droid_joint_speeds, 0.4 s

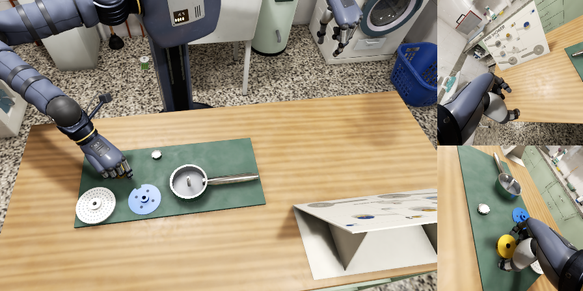R joints 67 92 -79 116 84 -45 2, 444 -399 25, -6 -2 -100, 92 39 -6, 45, tips 15 5 125, 15 88 126, 6 44 74, -10 40 66, -21 39 59. L joints 96 55 -63 113 74 -97 53, 519 232 268, 0 0 -100, -100 0 0, 28, tips 15 -17 125, 15 -76 125, 6 -43 75, -10 -40 66, -21 -39 59. Torso joints 669. Camera 920 -353 747, -47 29 -84, 50 87 2

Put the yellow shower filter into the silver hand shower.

[0.00, 0.00, 0.00, -0.01, 0.01, 0.00, -0.01, 0.55, 0.000, 0.005, 0.000, -0.002, -0.011, 0.000, 0.000, 0.000, 0.000, 0.000, 0.000, 0.000, 0.000, 0.000, 0.000, 0.00, -0.01, 0.00, 0.00, 0.00, 0.00, 0.00, 0.72, 0.000, 0.000, 0.000, 0.000, 0.000, 0.000, 0.000, 0.000, 0.000, 0.000, 0.000, 0.000, 0.000, 0.000, 0.000, 0.000]
